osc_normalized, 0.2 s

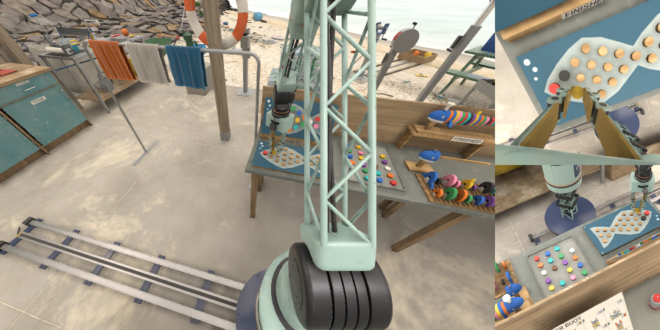R 651 -329 84, -1 -1 -100, -95 -32 2, 29. Base. Camera 51 173 772, 60 -32 -73, -46 -89 0

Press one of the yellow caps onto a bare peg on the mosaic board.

[0.059, 0.055, -0.078, 0.000, 0.000, 0.000, 1.00, 0.000, 0.000, 0.000]
